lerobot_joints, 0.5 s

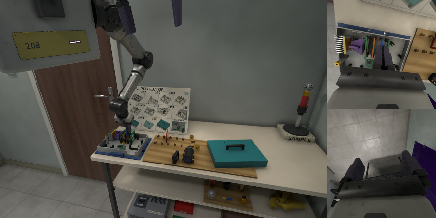R joints 100 14 -81 104 -81 91 -23, 437 50 651, 5 14 -99, 91 40 11, 94. L joints -26 55 -67 115 -2 -82 12, -48 341 118, -17 40 -90, 92 39 0, 2. Torso joints 692. Base. Camera 702 -264 640, -56 72 -41, 80 60 -4
{"right_j1.pos": 99.6, "right_j2.pos": 14.0, "right_j3.pos": -81.1, "right_j4.pos": 103.8, "right_j5.pos": -81.4, "right_j6.pos": 90.6, "right_j7.pos": -22.6, "right_grip.pos": 100, "left_j1.pos": -26.3, "left_j2.pos": 54.7, "left_j3.pos": -66.5, "left_j4.pos": 114.7, "left_j5.pos": -2.1, "left_j6.pos": -81.5, "left_j7.pos": 11.6, "left_grip.pos": 2, "t1.pos": 692.4, "forward.pos": 0.0, "left.pos": 0.0, "turn_left.pos": 0.0}

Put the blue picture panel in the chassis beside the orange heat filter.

{"right_j1.pos": 99.6, "right_j2.pos": 14.0, "right_j3.pos": -81.1, "right_j4.pos": 103.8, "right_j5.pos": -81.4, "right_j6.pos": 90.6, "right_j7.pos": -22.6, "right_grip.pos": 100, "left_j1.pos": -26.0, "left_j2.pos": 54.2, "left_j3.pos": -66.4, "left_j4.pos": 113.6, "left_j5.pos": -1.9, "left_j6.pos": -80.9, "left_j7.pos": 11.4, "left_grip.pos": 0, "t1.pos": 692.4, "forward.pos": -0.2, "left.pos": -0.1, "turn_left.pos": 0.0}
